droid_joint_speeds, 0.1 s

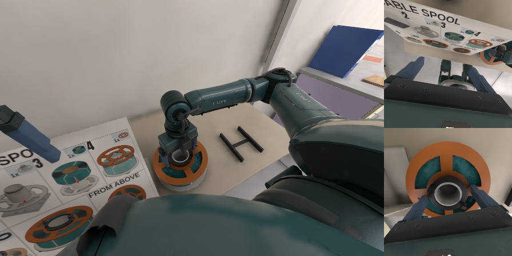R joints 82 40 -88 126 -97 90 -106, 341 -114 91, 0 1 -100, 19 -98 -1, 103. L joints 119 50 -81 124 -56 104 -99, 300 170 314, 0 0 -100, 0 -100 0, 110. Torso joints 407. Base. Camera 101 -37 486, 62 -32 -72, -46 -89 0

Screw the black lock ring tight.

[0.01, -0.01, -0.01, 0.01, -0.01, 0.00, -0.46, 0.06, 0.00, 0.01, 0.00, 0.00, 0.00, 0.00, 0.00, 0.00, 0.000, 0.000, 0.000, 0.00]
